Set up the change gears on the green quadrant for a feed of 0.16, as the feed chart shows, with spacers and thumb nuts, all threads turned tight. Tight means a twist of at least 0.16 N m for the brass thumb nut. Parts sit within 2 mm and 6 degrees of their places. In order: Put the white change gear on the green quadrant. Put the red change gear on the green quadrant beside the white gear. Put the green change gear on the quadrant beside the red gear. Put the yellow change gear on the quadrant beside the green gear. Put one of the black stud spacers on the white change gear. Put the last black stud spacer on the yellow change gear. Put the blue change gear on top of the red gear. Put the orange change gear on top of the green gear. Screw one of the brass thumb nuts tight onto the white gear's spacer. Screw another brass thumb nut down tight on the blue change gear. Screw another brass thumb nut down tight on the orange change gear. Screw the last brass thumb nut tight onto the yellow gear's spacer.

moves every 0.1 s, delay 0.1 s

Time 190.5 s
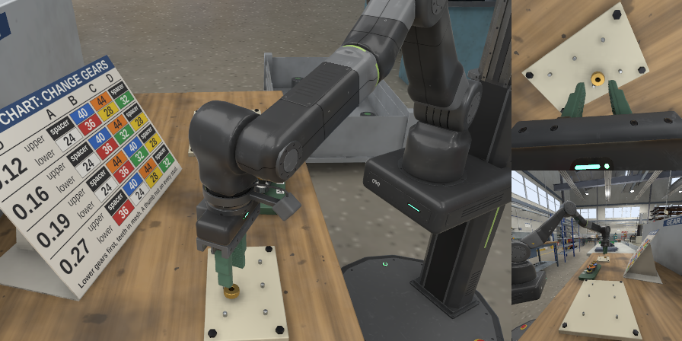C531 R492622372500600501462501408034e558527426

hold
hold
hold
hold
R500499503
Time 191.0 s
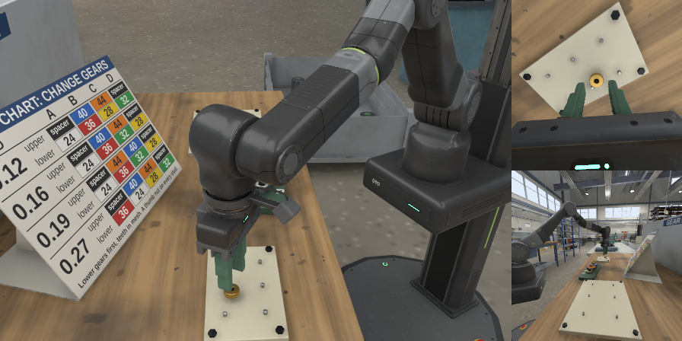C531 R492622372500600500461500408034e558527426

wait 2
R500499501
hold
R500500501
R500508501
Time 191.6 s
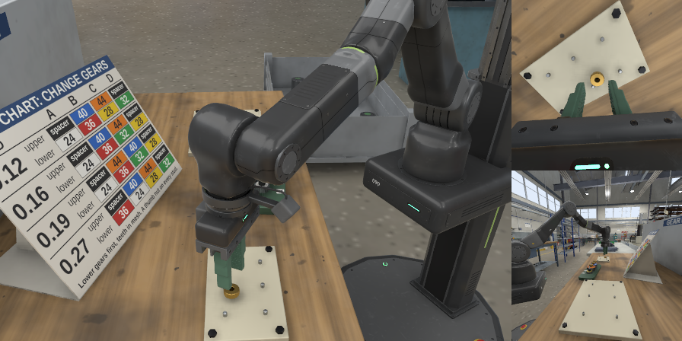C531 R492622373500600500461500408034e558527426

R500517500
R500518500
R501513501
R501507501
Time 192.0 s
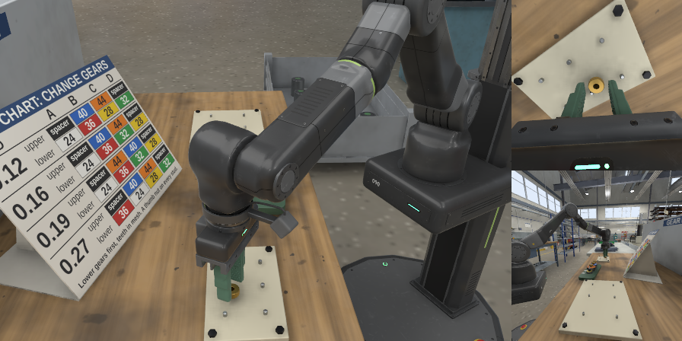C531 R492629373500600500461501408034e557529425

R501503501
R500501501
hold
R500499501500500500482
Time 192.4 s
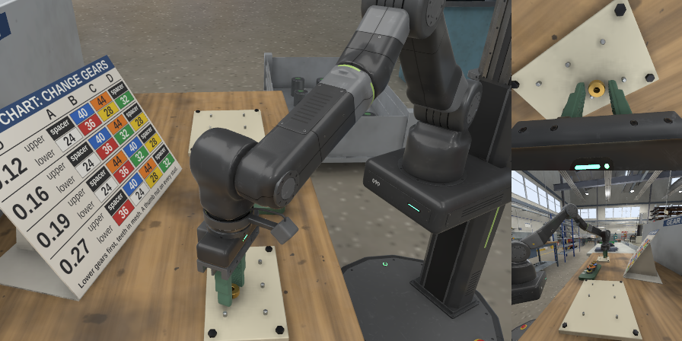C531 R492630373500600500461501408034e557530424

hold
hold
hold
hold
hold
